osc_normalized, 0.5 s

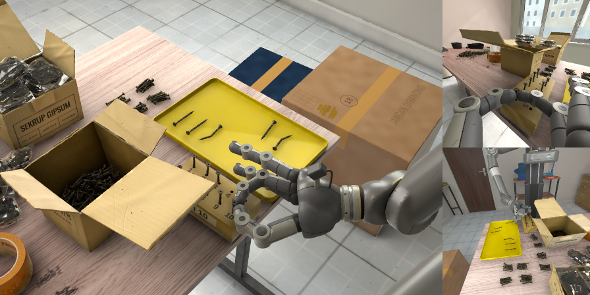R 489 -61 813, 66 73 -17, 75 -66 2, 0, tips 0 -12 158, 30 108 170, 0 10 161, -30 108 169. Camera 107 292 1487, 54 -44 -72, -61 -79 4

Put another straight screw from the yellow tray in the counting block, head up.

[0.000, 0.000, 0.000, 0.000, 0.000, 0.000, 0.93, 0.000, -0.007, 0.001, 0.000, 0.102, -0.080, 0.000, 0.011, -0.006, 0.000, 0.096, -0.075]
